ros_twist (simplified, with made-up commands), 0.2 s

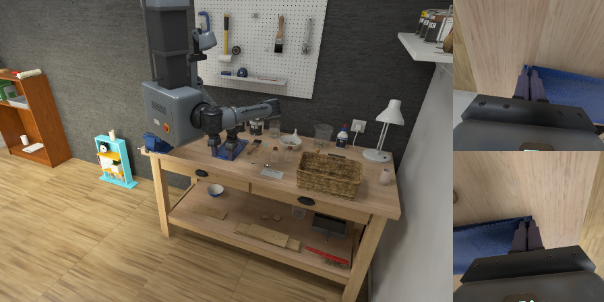R 354 -39 899, -2 5 -100, -92 -40 0, 8. L 310 68 898, 2 -5 -100, 92 40 0, 8. Base. Camera -691 -1138 1812, 59 64 -50, 74 -67 0

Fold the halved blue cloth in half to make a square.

right_twist: {linear: {x: 0.000, y: 0.000, z: 0.000}, angular: {x: 0.00, y: 0.00, z: 0.00}}
right_gripper: {position: 0.005}
left_twist: {linear: {x: 0.000, y: 0.000, z: 0.000}, angular: {x: 0.00, y: 0.00, z: 0.00}}
left_gripper: {position: 0.004}
cmd_vel: {linear: {x: 0.000, y: 0.000}, angular: {z: 0.00}}
